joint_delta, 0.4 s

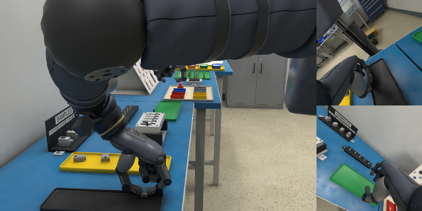R joints 113 67 -124 107 78 -40 27, 553 -306 110, 0 0 -100, 94 33 0, 22, tips 17 21 107, 17 72 108, 6 44 74, -10 41 66, -21 39 60. L joints 89 58 -113 108 118 -80 -115, 349 256 6, 0 0 -100, 91 42 0, 2, tips 18 -34 106, 19 -58 108, 6 -43 71, -10 -40 63, -21 -39 57. Torso joints 687. Base. Camera 73 739 331, 44 -86 -26, -89 -45 -1

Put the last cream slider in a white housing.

R500500500500500500500501t500500499i500500500m500500500r500499500l501500499 L524508520518518472522498t500493496i501507496m500500495r500500495l501500497 B500500500
